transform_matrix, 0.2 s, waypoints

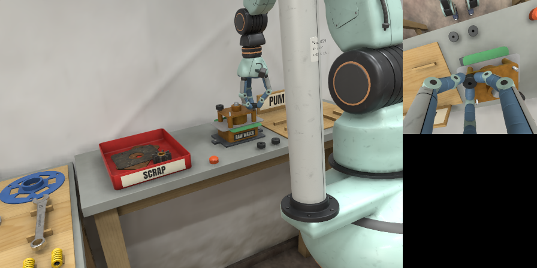R 385 -1 112, -1 0 -100, 70 71 -1, 19, tips 0 -18 146, 15 8 146, -15 9 146. Base. Camera -411 515 408, 86 -35 -38, -41 -91 -9
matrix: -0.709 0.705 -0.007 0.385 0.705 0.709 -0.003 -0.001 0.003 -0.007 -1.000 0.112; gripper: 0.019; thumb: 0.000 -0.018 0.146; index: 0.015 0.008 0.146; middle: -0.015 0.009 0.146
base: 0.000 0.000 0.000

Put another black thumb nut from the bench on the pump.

matrix: -0.279 0.960 -0.007 0.385 0.960 0.279 0.001 -0.001 0.003 -0.007 -1.000 0.111; gripper: 0.004; thumb: 0.000 0.001 0.136; index: -0.008 -0.004 0.131; middle: 0.006 -0.005 0.132
